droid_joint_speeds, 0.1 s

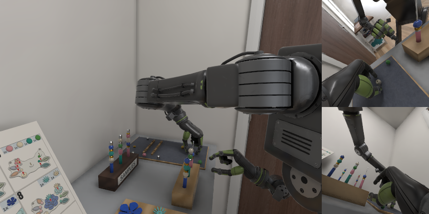R joints 9 21 -67 97 29 31 -3, 316 137 60, 41 87 -26, 27 16 95, 15, tips 15 26 125, 15 68 125, 7 43 74, -10 40 66, -22 39 60. L joints 79 32 -99 65 126 -75 -98, 488 148 30, -1 0 -100, 52 85 0, 13, tips 14 -27 125, 15 -67 125, 6 -43 74, -10 -40 66, -21 -39 59. Torso joints 474. Base. Camera -271 478 404, 95 -23 -21, -22 -97 3

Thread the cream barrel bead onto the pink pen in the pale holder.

[0.00, 0.00, 0.00, 0.00, 0.00, 0.00, 0.00, 0.85, 0.000, 0.000, 0.000, 0.000, 0.000, 0.000, 0.000, 0.000, 0.000, 0.000, 0.000, 0.000, 0.000, 0.000, 0.000, -0.04, -0.01, 0.00, -0.02, -0.02, 0.02, -0.03, 0.86, 0.000, 0.000, 0.000, 0.000, 0.000, 0.000, 0.000, 0.000, 0.000, 0.000, 0.000, 0.000, 0.000, 0.000, 0.000, 0.000, 0.000, 0.000, 0.00]
